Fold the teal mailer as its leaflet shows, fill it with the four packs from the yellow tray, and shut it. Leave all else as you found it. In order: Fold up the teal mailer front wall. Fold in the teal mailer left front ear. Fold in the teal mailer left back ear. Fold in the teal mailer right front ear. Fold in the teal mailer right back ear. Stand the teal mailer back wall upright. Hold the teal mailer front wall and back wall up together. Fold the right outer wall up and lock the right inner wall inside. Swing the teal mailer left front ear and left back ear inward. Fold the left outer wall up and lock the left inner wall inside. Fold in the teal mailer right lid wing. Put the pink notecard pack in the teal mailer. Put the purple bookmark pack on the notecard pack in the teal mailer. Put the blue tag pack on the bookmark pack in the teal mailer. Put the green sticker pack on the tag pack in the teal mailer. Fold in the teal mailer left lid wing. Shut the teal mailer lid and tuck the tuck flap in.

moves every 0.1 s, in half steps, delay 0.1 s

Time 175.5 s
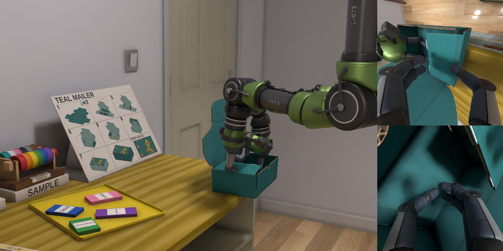C511 R545613611454585475419448473003t500489645i512510646m488509646e635536594 L539594585515580558456558431047t500527642i512462646m488464647e589537496

L511558518451492526500i500505500
L512562516452492522500t500507505i500501500m500502500
L511566510457494515500t500507505i500505499m500505499
Rt500474506 L511570508466494511500t500505506i500507499m500507499
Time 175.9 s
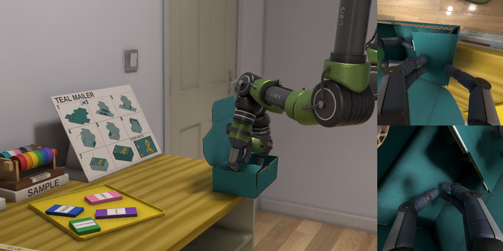C511 R545613611454585475419448473003t500489645i512510646m488509646e635536594 L539597586498594534453529416031t500515638i512467647m488468647e584537504

R497504506500500500500 L497502506500500500500t500504506i500509498m500509498
L497502504504500499500t500506507i500509500m500506499
Rt500475506 Lt500512507i500506500m500501500
L497504504502500500500t500520508i500499501m500496501
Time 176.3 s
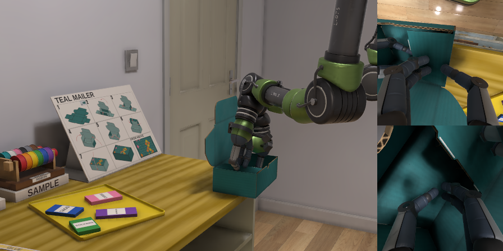C511 R544613611454585475419448473005t500487646i512510646m488509646e635536594 L539598586494597524454519413018t500509637i512473645m488476645e582537508

R503510505t500478505 Lt500520507i500497501m500494501
Rt500480504 Lt500522507i500497501m500496501
Rt500481504 Lt500523507
Rt500482504 Lt500524506
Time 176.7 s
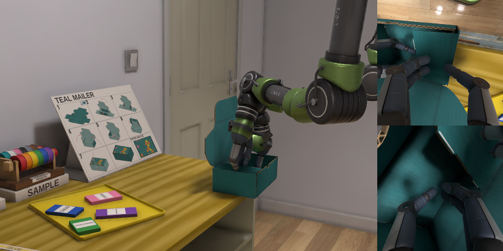C511 R544612612453585475419447473008t500485647i512510646m488509646e635536594 L539596587494597525453520414028t500517641i512472646m488472646e582537508

Rt500483503 Lt500526506
Rt500484503 Lt500527505
Rt500485503 Lt500527504
Rt500485503 Lt500527504
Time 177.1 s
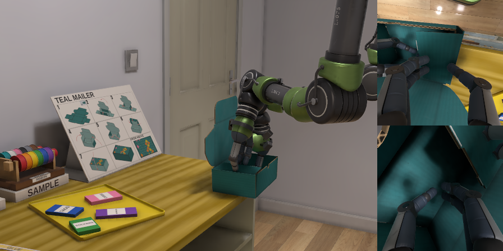C511 R544612612453585475419447473008t500485647i512510646m488509646e635536594 L539596587494597525454519414035t500524643i512471647m488471646e582537509

Rt500486503 Lt500523503
Rt500487503 Lt500509501i500502500m500504500
Lt500495499i500501500
Rt500488503 Lt500490498i500502500m500504499
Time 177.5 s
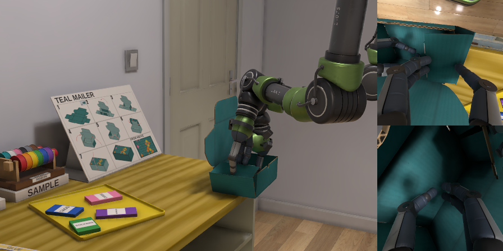C511 R544612612453585475419447473007t500486647i512510646m488509646e635536594 L539595586494597524454518413048t500538646i512475645m488472646e582537509

Lt500489499i500503500m500503499
Rt500489502 Lt500489499i500505500m500503499
Rt500490502 Lm500503499
Rt500491502 Lt500489499i500507499
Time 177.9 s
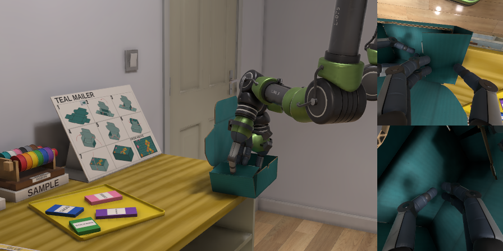C511 R544612612453585476419448473007t500486647i512510646m488509646e635536594 L538596586494597524454518413043t500535644i512473645m488476645e582537509

hold
Rt500491502 Lt500488499i500508499m500502500
Rt500492502
Lt500488499m500502500
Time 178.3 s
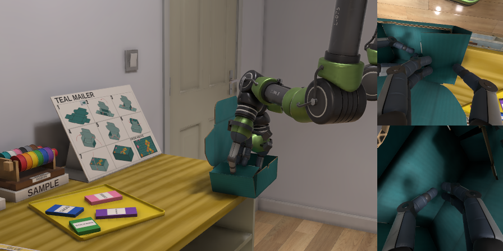C511 R544613612453585476419448473006t500486646i512510646m488509646e635536594 L538596585494597523454518413039t500533644i512476645m488478645e582537509

Rt500493503 Lt500489499
Lt500492500i500502500m500499500
Rt500494503 Lt500495501i500499501m500497501
Lt500497501i500498501m500495501
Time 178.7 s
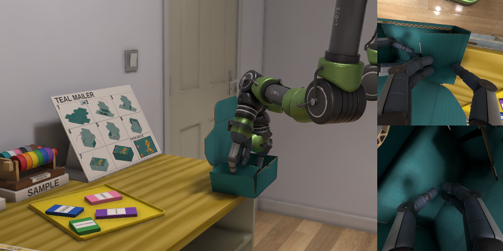C511 R544613612453585476419448473006t500487646i512510646m488509646e635536594 L538596585493597523454518413036t500532644i512478645m488480645e582537509

Rt500494502 Lt500499501i500496501m500495501
Rt500494502 Lt500499501
R500510502498500500500 L501516506504502501500t500498501i500496501
R500516502496500501500t500494502 L502510502499506504500t500494500i500499501m500502499
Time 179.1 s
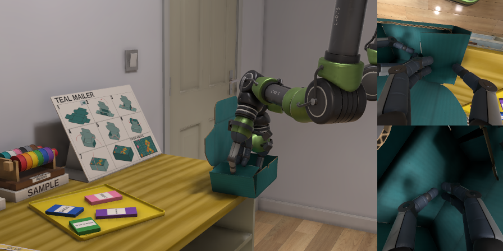C511 R544613612454585476419448473005t500488646i512510646m488509646e635536594 L538596585493597523454518413039t500533644i512479644m488475646e582537509

R500520502494500501500t500494502 L502502498493506507500i500498501
R500526502493500503500t500494502 L503498494487506508500t500497501i500495502m500498501
R498526502493500503500 L501494492487502508500t500503501i500489502m500490501
Rt500490504 L499496492489500506500t500506501i500487502m500488501
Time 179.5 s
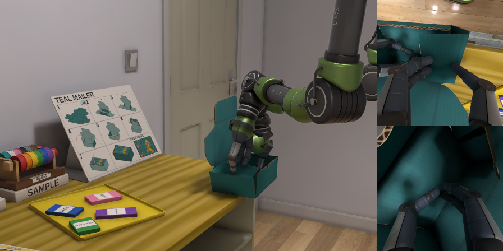C511 R545614612453584474419447474001t500492644i512510646m488509646e635536594 L539596585491598520452513414037t500531644i512477645m488476645e582537509

Rt500487506 L499498492493500505500i500487501
Rt500485507 L497500493t500506500i500486500m500493500
Rt500483507 L497502493497500504500t500506500i500486500m500494500
Rt500481507 Lt500506500i500487500m500494500
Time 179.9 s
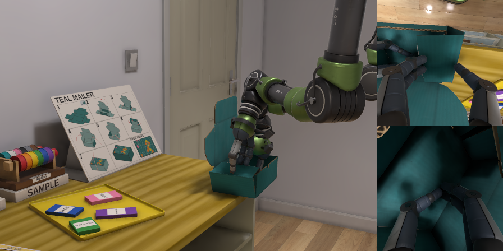C511 R545615613452583472420445475000t500496642i512510646m488509646e635536595 L539595584488598515451507413056t500537645i512465646m488464646e582537510

Rt500480507 L497502495498500502500t500506500i500488500m500494500
Rt500479508 L497502495498500502500t500505500i500489500m500495500
Rt500478508 L495502495t500505500i500490500m500494500
Rt500477508 L495502495498500502500i500494500m500496500
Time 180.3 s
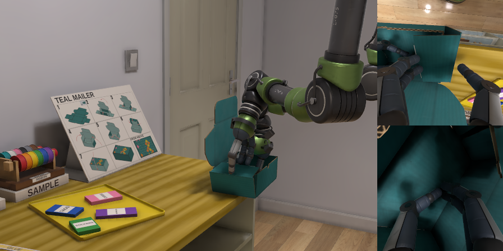C511 R545615613452583472420445475000t500495643i512510646m488509646e635536595 L538595583487598514451506413073t500544645i512451646m488457646e582537509

Rt500476508 L497502495498500502500i500498500
Rt500475508 Li500501500
Rt500474508 Li500503500
Rt500473507 Li500504500
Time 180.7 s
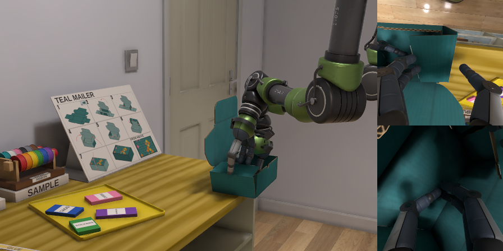C511 R545614613452583472420445475000t500493644i512510646m488509646e635536595 L538595582486598513451505413080t500547645i512446646m488454646e582537509

Rt500473507 Li500505500
Rt500472507 Li500505500
Rt500471507 Li500505501
Rt500470507
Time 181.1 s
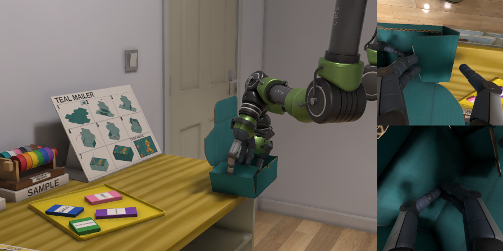C511 R544614612452583472420445475000t500493644i512510646m488509646e635536595 L538595582486598513451505413078t500547645i512450646m488454646e582537509

Rt500470507 Li500504501
Rt500470507 L496502499i500505500
Rt500469507 Li500505500
hold
Rt500468507 Li500506500
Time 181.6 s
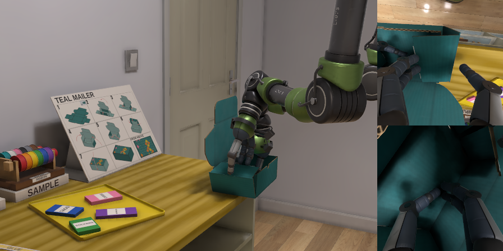C511 R544614612451583472420445475001t500492644i512510646m488509646e635536595 L538595582486598513451505413078t500547645i512451646m488454646e582537509

hold
Rt500468507
L496504499i500506501
Rt500467506 L496506497507500495500
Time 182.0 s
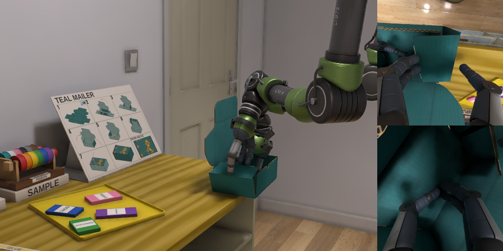C511 R544614612451583472420445475001t500492644i512510646m488509646e635536595 L538595582486598513451505413078t500547645i512452646m488454646e582537509

L497510495516500488500
L495516495525500482500i500507500
Rt500467507 L495520493530502477500
L496518497532502477500
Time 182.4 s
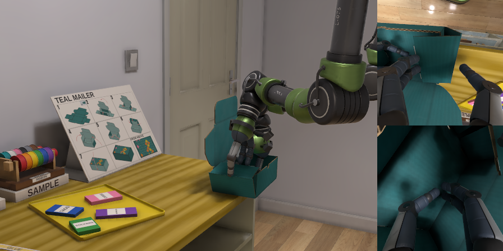C511 R544614612451583472420445475002t500491644i512510646m488509646e635536595 L538596582491598520451513414077t500547645i512452647m488454646e583537506

L498516500528502480500t500496500i500503500m500504500
L501510504520502487500m500503500
L502508511516502490500t500492500i500505500m500506500
L504504513511502494500t500486499i500511500m500510500
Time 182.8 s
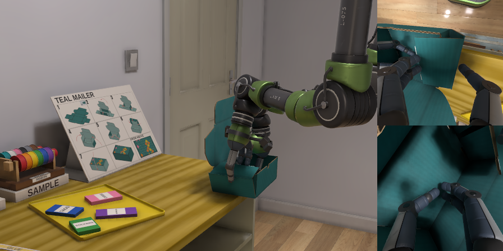C511 R544614612451583472420445475002t500490645i512510646m488509646e635536595 L538598582502594535453532418073t500545645i512454647m488456646e585537501

L506504515511502496500t500483498i500513499m500513499
L506504515509502495500t500486498i500515499
L506504515509502495500t500485498i500520498m500510499
L506506515509502495500
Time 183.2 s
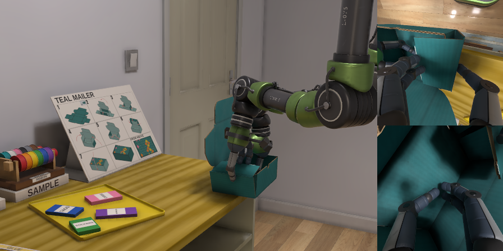C511 R544614612451583472420445475003t500490645i512510646m488509646e635536595 L539598583505591541454538420064t500539645i512453647m488463646e586537500

L506508513509502495500i500522497
L504508511m500508499
hold
Li500520497
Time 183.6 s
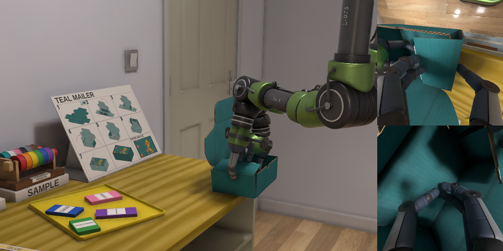C511 R544613612451583472420445475003t500490645i512510646m488509646e635536595 L540598585506589544454542422064t500539644i512453647m488464646e586537499

hold
hold
L503510509498502498500t500483497i500525496m500509499
L502508511494500501500t500476495i500531495m500515498
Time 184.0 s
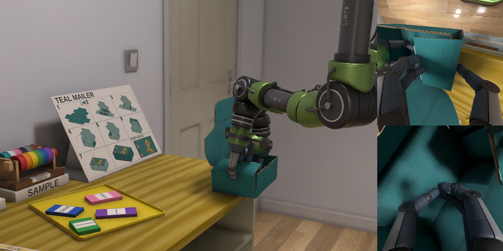C511 R544613612451583472420445475003t500490645i512510646m488509646e635536595 L540598585506589545454542422064t500539644i512452647m488464646e586537499

L504508513491500503500t500475495i500531494m500516498
L504506513489500504500i500532494
L502510511487500504500m500514498
L503514509483498505500
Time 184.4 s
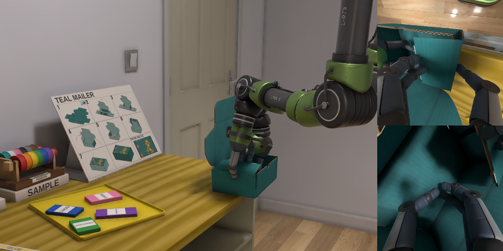C511 R544613612451583472420445475003t500490645i512510646m488509646e635536595 L540598586504591540454537420061t500538644i512452647m488467645e585537501

L503518509479498507500
L503520509476496508500m500511499
L503524507478496509500
L503524507480496509500t500475494i500528495m500515497
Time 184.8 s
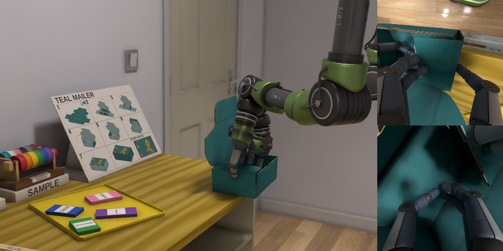C511 R544613612451583472420445475003t500490645i512510646m488509646e635536595 L540599586499595530453526416056t500535644i512456647m488469645e583537506

L503514509487498506500t500483497i500510499m500512498
Lt500491500i500502501m500504500
Lt500496501i500499502m500496502
Lt500499501i500497501m500492502
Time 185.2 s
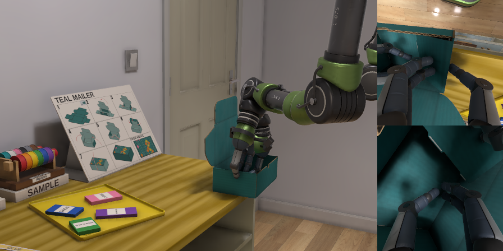C511 R544613612451583473420445475003t500490645i512510646m488509646e635536595 L540601585494598521454516413025t500523642i512478644m488484643e582537509

Lt500500501i500495502m500493502
Lt500501501i500495501m500494501
L501510506t500501501i500495501m500495501
R504526499 L499510504
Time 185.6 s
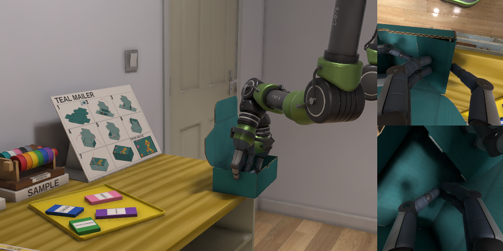C511 R544613612451583472420445475003t500490645i512510646m488509646e635536595 L541602586494598521454516413035t500528644i512474645m488476646e582537510

L496512499i500499500m500499500
L495514495t500500501i500499501m500500501
L495518493t500495499i500503500m500503500
Rt500468506 L495520491498500500500
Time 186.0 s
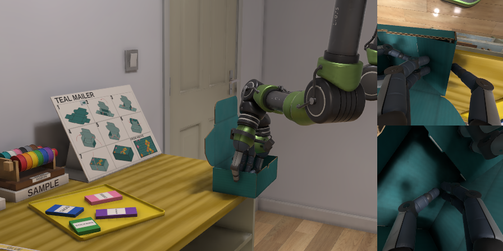C511 R544613612451583472420445475003t500490645i512510646m488509646e635536595 L540603586494598521454516413040t500529645i512471646m488473646e582537510

L495524491498500498500
L493528491
L495528493499500496500t500498500i500505500m500504500
L495524495497500493500t500498500m500503500
